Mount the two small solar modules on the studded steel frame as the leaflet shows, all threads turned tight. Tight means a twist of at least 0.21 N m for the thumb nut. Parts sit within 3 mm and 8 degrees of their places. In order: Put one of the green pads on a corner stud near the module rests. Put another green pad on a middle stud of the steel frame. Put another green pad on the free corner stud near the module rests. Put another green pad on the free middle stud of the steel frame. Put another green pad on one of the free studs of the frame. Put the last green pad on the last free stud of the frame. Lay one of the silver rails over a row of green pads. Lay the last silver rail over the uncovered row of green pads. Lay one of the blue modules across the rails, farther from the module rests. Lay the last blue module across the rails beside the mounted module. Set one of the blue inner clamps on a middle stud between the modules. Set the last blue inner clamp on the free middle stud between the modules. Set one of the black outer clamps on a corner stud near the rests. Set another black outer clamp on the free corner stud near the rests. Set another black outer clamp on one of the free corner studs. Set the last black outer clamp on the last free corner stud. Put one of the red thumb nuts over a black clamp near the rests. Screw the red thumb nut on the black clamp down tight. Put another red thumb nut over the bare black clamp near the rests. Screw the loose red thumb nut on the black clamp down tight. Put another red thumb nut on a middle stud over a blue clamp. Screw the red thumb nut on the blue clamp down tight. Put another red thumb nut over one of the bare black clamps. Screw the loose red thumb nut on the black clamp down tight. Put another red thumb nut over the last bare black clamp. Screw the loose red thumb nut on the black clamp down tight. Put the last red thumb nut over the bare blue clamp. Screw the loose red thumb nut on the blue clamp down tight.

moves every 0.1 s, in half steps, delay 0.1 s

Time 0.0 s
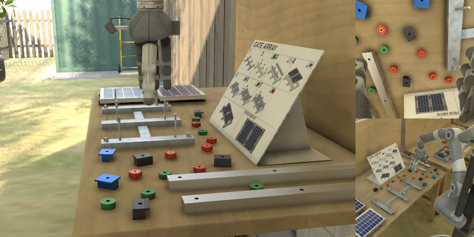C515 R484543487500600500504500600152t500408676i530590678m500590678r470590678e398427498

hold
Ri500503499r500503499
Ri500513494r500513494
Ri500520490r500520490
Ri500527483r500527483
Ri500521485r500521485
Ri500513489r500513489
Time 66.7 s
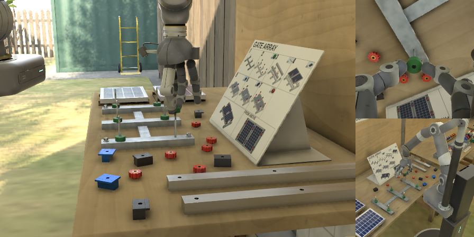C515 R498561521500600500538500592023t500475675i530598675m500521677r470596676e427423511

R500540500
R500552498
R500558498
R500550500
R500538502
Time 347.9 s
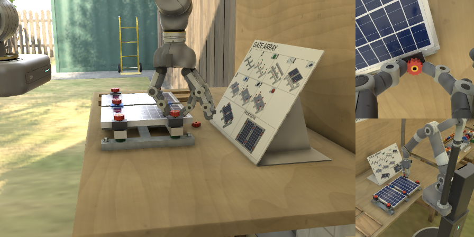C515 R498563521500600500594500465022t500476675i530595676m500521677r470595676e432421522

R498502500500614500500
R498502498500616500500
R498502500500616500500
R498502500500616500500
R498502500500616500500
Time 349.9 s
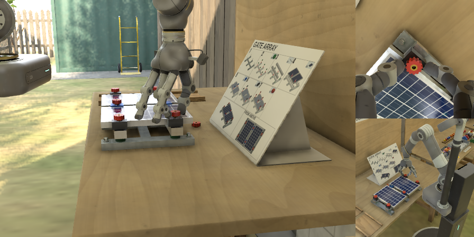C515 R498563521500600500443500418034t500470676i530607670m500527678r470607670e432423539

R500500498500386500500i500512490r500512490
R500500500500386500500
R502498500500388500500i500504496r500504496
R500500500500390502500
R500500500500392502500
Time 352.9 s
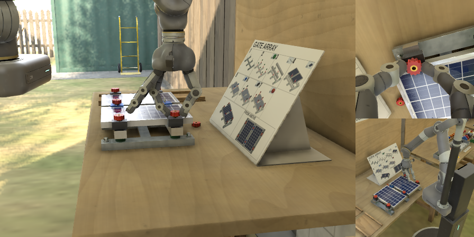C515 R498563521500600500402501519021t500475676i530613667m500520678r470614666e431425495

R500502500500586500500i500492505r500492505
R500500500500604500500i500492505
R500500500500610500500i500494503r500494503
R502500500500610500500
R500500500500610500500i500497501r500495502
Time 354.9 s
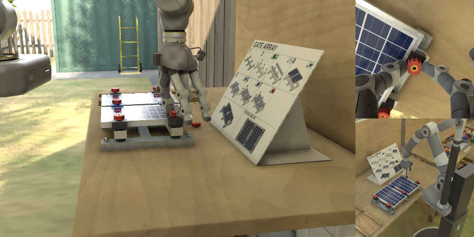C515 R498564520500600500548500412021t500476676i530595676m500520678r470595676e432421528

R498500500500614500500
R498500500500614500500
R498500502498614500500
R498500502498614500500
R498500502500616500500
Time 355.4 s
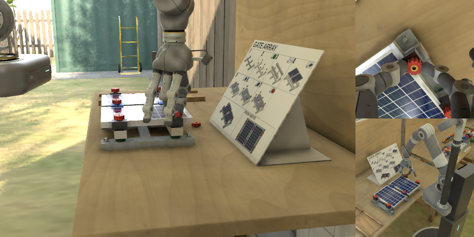C515 R498564520500600500443500418021t500476676i530595676m500520678r470595676e432423538

R498500502500616500500
R500498502500602500500t500504498m500494498
R500498502500580500500t500501500m500499500
R500498500500542500500t500499500m500502500
R500498500498488500500t500498500m500503500
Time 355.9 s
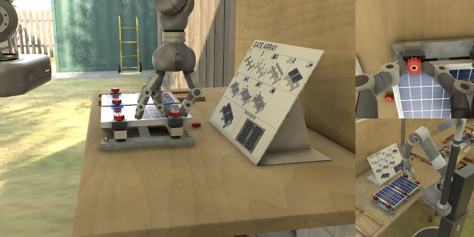C515 R498563521500600500400500503022t500475676i530595676m500521678r470595676e432426550

R498498498498440500500t500496500m500504500
R498498498500408500500t500495500i500507497m500505500r500507497
R500500498500390500500t500495500i500517491m500505500r500518490
R502500498500384500500t500498500i500521487r500520488
R502498500500384500500i500516488r500516489
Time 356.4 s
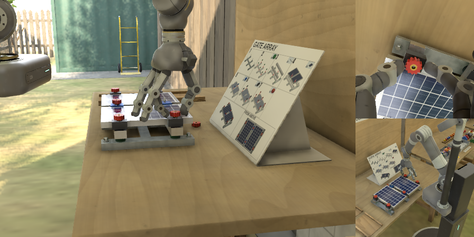C515 R498563520500600499415500447033t500470676i530603673m500527678r470603672e432424543

R500498500500386500500i500510492r500512491
R500500500500386500500i500508493r500509493
R500500500500386502500i500508493
R502500500500386502500i500509492
R502500500502388500500i500507494r500501499
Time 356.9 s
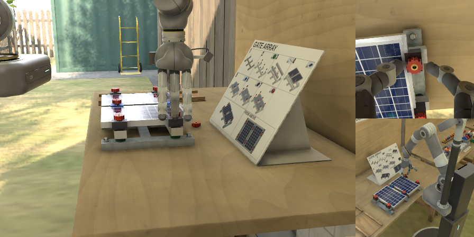C515 R498563520500600499510499401036t500469676i530618663m500528678r470623658e431422533

R500500500502390500500i500503497
R498500500500392500500i500503497
R500500500500392500500i500503497
R500500500500390500500
R500500500500392500500
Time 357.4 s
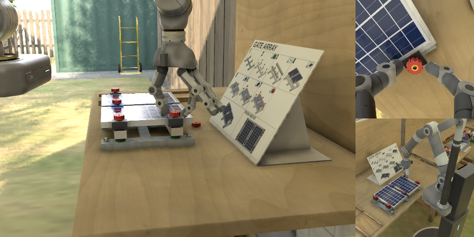C515 R498563521500600500592500462036t500469676i530621660m500528678r470624657e431421523

R500500500500392500500i500505496
R500500500500392502500
R500500500500392502500i500502498
R500500500500390500500
R498500500500390500500
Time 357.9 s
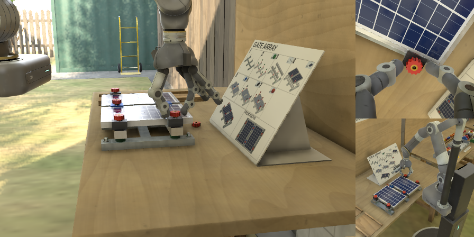C515 R498563521500600500579500562036t500469676i530625657m500528678r470624657e432421515

R498500502500392500500
R500500500500392500500
R500500500500392500500
R498500500500392500500
R498500500500392500500t500502500
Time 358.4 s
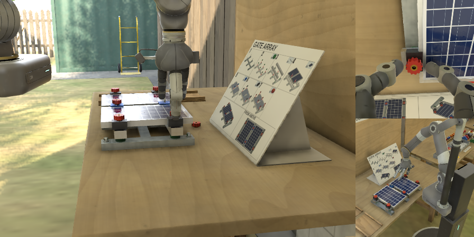C515 R498563521500600500484500599036t500469676i530625657m500528678r470624657e431422506

R500500498500390500500t500506500m500491500
R500500498500390500500m500490500
R500500500500404500500t500506500m500495500
R500500500500426500500t500502500m500501500
R500500500500452500500t500503499i500499501m500496499r500499501
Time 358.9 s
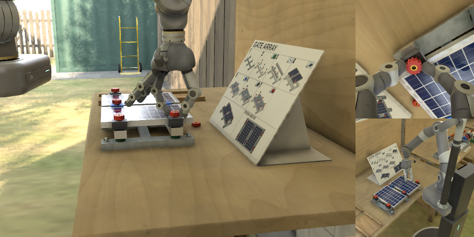C515 R498563521500600500407500538025t500473676i530625657m500522678r470624657e431424497

R500500500500478500500t500506498i500494505m500491497r500494505
Rt500508497i500493506m500488496r500493506
Ri500492506r500492506
R500500500t500508497i500492506m500489496r500492506
R500500500500514500500i500492506r500492506
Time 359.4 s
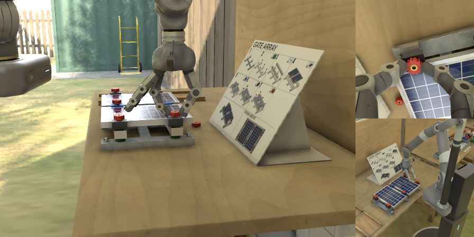C515 R498563521500600500401500516021t500475676i530618663m500520678r470618663e431425495

R500500502500538500500i500492505r500492505
R500502502500566500500i500492505r500492505
R500502502500592500500i500492505r500492505
R500500502500606500500t500507498i500492505r500492505
R500500500500608500500i500492504r500492504
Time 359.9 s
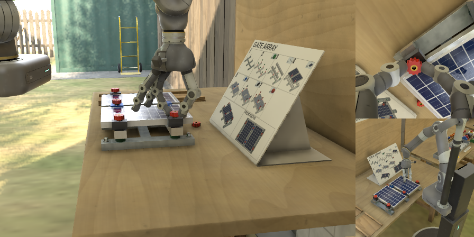C515 R498563521500600500420500560021t500476675i530606671m500520677r470605671e431424500

R500500500500610500500
R500500500500610500500i500496502r500496502
R500500500500610500500i500496502r500496501
R500500500500610500500
R500500500500608500500
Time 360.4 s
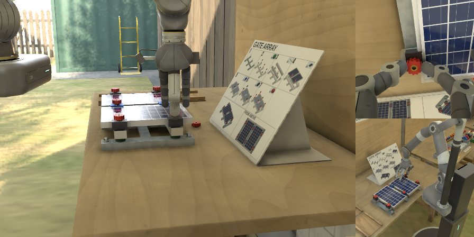C515 R498563521500600500514500599021t500475676i530597676m500520677r470596676e431422509

R500500500500608500500
R500500500500610500500
R500500500500610500500
R498500500500608500500
R498500500500608500500
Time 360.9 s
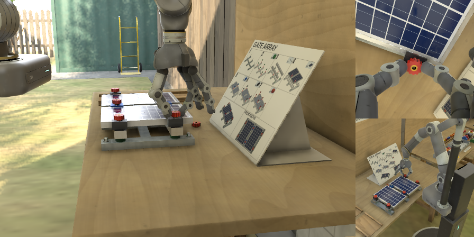C515 R498563521500600500593500536021t500476676i530595677m500520677r470594676e432421517

R498500500500610500500
R498500500500608500500
R498500500500610500500
R498500500500610500500
R498500500500608500500
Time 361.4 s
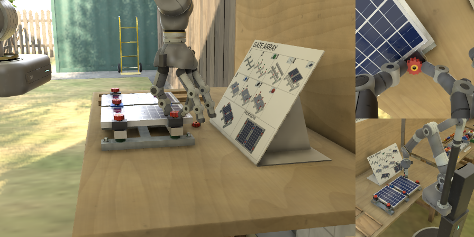C515 R498563521500600500577500436021t500476676i530595677m500520677r470594676e432421526

R498500500500610500500
R498500500500612500500
R498500500500614500500
R498500500500616500500
R498500502500616500500e498506534
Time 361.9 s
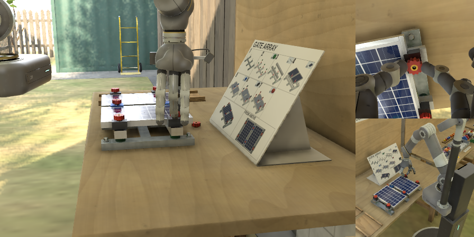C515 R498563520500600500480500402021t500476676i530595677m500520677r470594676e432422535

R498500502498614500500
R498500502500614500500
R498500502500614500500
R500498502500600500500t500503499m500495499
R500498502500574500500t500500499m500501500
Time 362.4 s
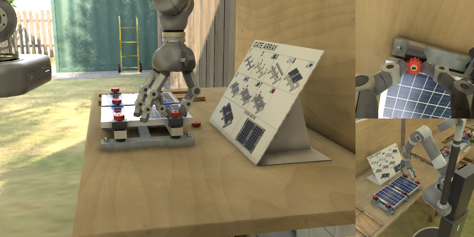C515 R498564521500600500403500475021t500475676i530595677m500520677r470594676e432425546

R500498500500530500500t500498500m500502500
R500498500500478500500t500497500m500503500
R500498498498432500500t500497500m500504500
R500498498498402500500t500496500i500510495m500505500r500510495
R500500498500388500500i500517491m500504500r500516492
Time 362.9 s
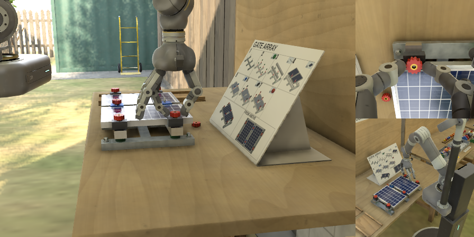C515 R498563521500600500401500483028t500472676i530595677m500523678r470594676e432425548

R500500498500386500500i500521487m500503500r500522488
R500500498500386500500i500518487r500515490
R500500500500384500500i500512490r500513490
R502498500500386500500i500508493m500501500r500505496
R500500500500386502500i500505496r500509492
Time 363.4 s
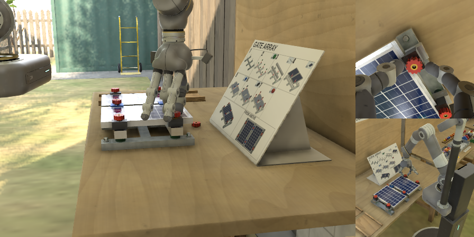C515 R498563520501600499471500404035t500469676i530620661m500528678r470616664e431422536

R500500500500388502500r500505496
R502500500502390500500r500503497
R500498500502390500500
R500500500500390500500r500501499
R500500500500392500500r500501499
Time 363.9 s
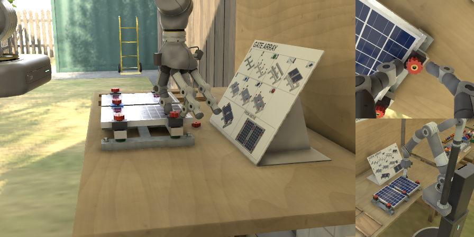C515 R498563521500600500572500430036t500469676i530625657m500529678r470624658e431421526

R500500502500392500500
R500500500500392500500
R500500500500392500500
R500500500500390500500
R498500500500392502500
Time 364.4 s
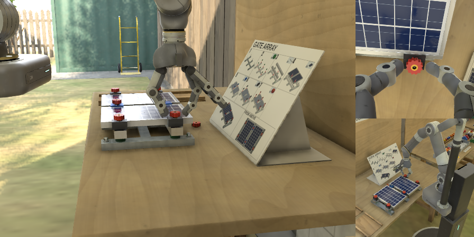C515 R498563521501600500596499528036t500469676i530625657m500529678r470624657e431421518

R498500500500392502500
R500500500500390500500
R500500500500390500500
R498500500500392500500
R500500500500392500500
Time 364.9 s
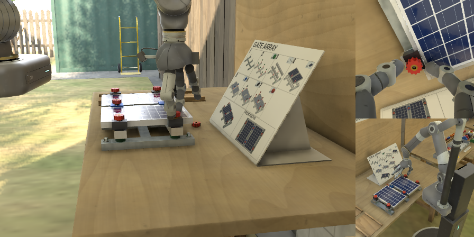C515 R498563521500600500522500598036t500469676i530625657m500529678r470624657e431422509

R500500500500392500500
R500500500500392500500t500502500m500498500
R498500500500392500500t500510500m500490500
R498500500500392500500t500503499i500499501m500496499r500499501
R500502500500406500500t500503500i500500499m500497500r500501500
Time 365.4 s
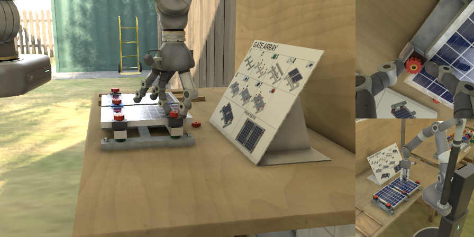C515 R498563521500600500426500567030t500472676i530625657m500526678r470624657e431424501

R500502500500428500500i500500499m500499500
R500500500500458500500t500505499i500498502m500494499r500497502
R500500500500484500500t500508498i500496503m500490497r500494505
R500500500t500508497i500492506m500489496r500491507
Rt500508498i500492506r500493505
